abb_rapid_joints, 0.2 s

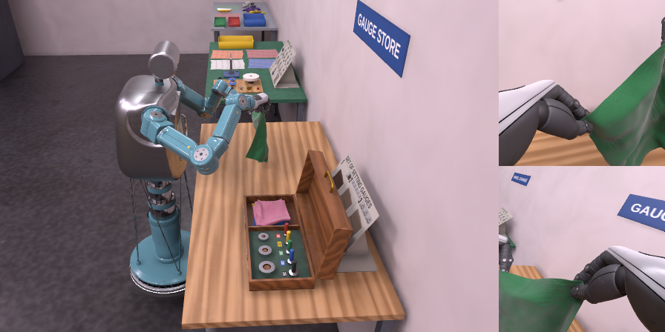R joints 79 48 -48 116 68 -57 37, 527 -98 368, 29 47 -83, 75 43 50, 0, tips 16 43 125, 23 52 126, 5 47 125. L joints 43 29 -32 135 21 -84 72, 495 86 260, 37 -54 -75, -93 -18 -32, 0, tips 15 -41 125, 24 -49 125, 8 -49 125. Torso joints 328. Base. Camera 368 -1783 1143, 5 84 -53, 100 -5 0
T_ROB_R: MoveAbsJ [78.7,47.5,-47.6,116.2,67.6,-56.5,36.8], vmax, fine, tool0;
T_ROB_R: g_MoveTo 0.0;
T_ROB_R: Set_thumb [16.3,43.0,124.7];
T_ROB_R: Set_index [23.4,52.4,126.2];
T_ROB_R: Set_middle [5.3,47.2,125.1];
T_ROB_L: MoveAbsJ [42.8,28.5,-31.7,135.4,20.8,-83.9,71.8], vmax, fine, tool0;
T_ROB_L: g_MoveTo 0.0;
T_ROB_L: Set_thumb [15.4,-41.2,124.7];
T_ROB_L: Set_index [24.0,-49.5,125.5];
T_ROB_L: Set_middle [7.8,-48.6,125.1];
Set_torso [328.3];
Set_base [0.0,0.0,0.0];

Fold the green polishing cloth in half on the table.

T_ROB_R: MoveAbsJ [77.0,48.9,-47.7,121.3,59.3,-59.8,47.8], vmax, fine, tool0;
T_ROB_R: Set_thumb [17.3,65.8,114.9];
T_ROB_R: Set_index [21.2,39.8,120.8];
T_ROB_R: Set_middle [4.9,37.0,119.0];
T_ROB_L: MoveAbsJ [48.4,28.7,-33.5,135.4,21.8,-89.6,68.7], vmax, fine, tool0;
T_ROB_L: g_MoveTo 0.4;
T_ROB_L: Set_thumb [17.9,-64.6,114.8];
T_ROB_L: Set_index [20.9,-38.2,120.4];
T_ROB_L: Set_middle [5.0,-38.4,119.2];
Set_base [0.0,-0.2,0.0];
